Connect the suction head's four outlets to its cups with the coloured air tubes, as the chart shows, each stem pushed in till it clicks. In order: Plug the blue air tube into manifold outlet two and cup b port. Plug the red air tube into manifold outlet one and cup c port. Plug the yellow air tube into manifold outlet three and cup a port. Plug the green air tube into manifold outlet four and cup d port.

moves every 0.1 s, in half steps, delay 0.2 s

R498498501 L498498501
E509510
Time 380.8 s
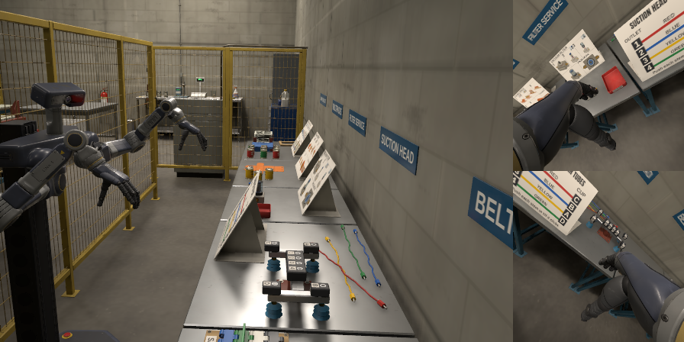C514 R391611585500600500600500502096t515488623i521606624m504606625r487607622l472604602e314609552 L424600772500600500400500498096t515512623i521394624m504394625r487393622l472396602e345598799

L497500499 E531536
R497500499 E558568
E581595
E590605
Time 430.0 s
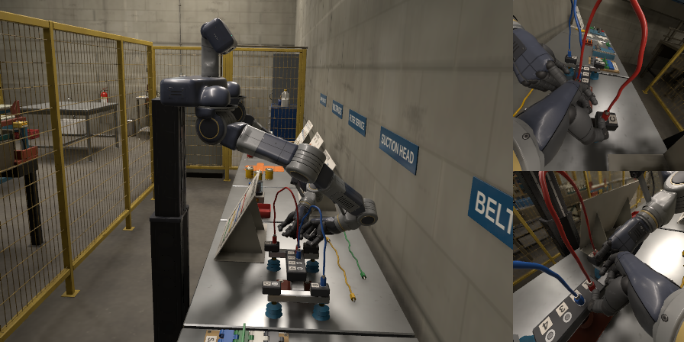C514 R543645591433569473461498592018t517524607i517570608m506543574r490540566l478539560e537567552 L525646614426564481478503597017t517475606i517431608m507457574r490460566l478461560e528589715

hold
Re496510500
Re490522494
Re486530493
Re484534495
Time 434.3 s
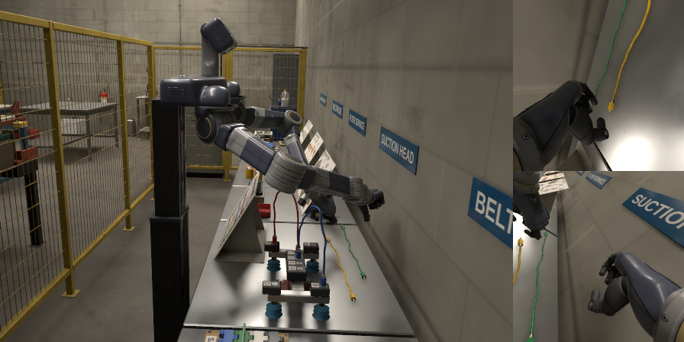C514 R606625616541586530543453577018t517524607i517570608m506543574r490540566l478539560e521569530 L574658678495585552406478527017t517475606i517431608m507457574r490460566l478461560e538562722

R516546495498556504500e548482550 L519544521534466487500
R507552486494546508500e540484546 L511544516532470491500
R499544482492534508500e530492539 L504540510526476495500
R496526488492520506500e517498525 L498524506514486497500
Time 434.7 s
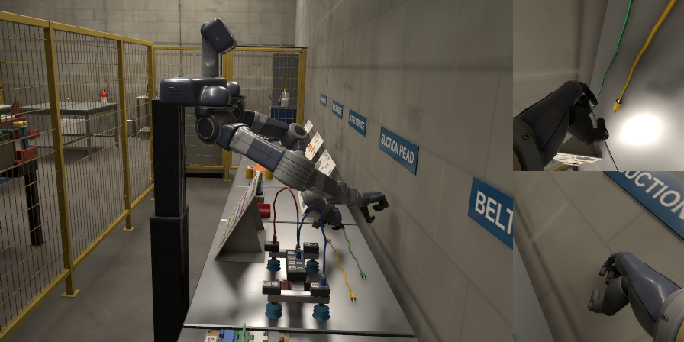C514 R613629618554583514569447550018t517524607i517570608m506543574r490540566l478539560e528568538 L581667684488571569401487497017t517475606i517431608m507457574r490460566l478461560e541574704

Re509500514
L494500502
R496500502
hold
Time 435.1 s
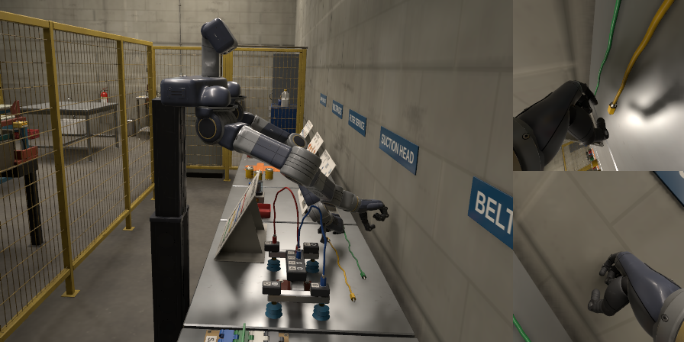C514 R614636614551586502578452540018t517524607i517570608m506543574r490540566l478539560e532567542 L582672686482563575402491484017t517475606i517431608m507457574r490460566l478461560e540581694

hold
R487508472490510510500
R476516443481522521500
R469522429477528525500e520444511
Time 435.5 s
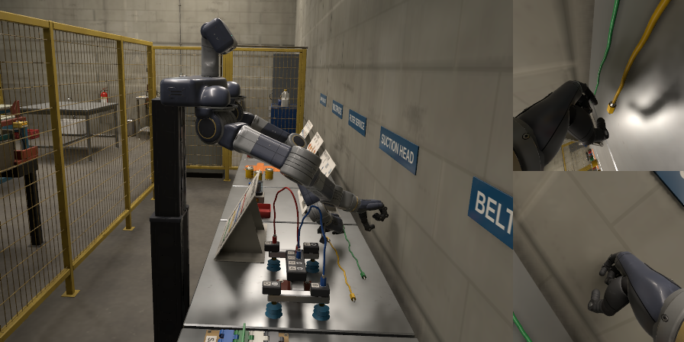C514 R613636615551586501578453541018t517524607i517570608m506543574r490540566l478539560e532567543 L581672686482563575402491484017t517475606i517431608m507457574r490460566l478461560e540581694

R467530425475530527500e521454519
R467536427475534527500e517476523
R467540431473536523500
R465542435473536521500e507532524
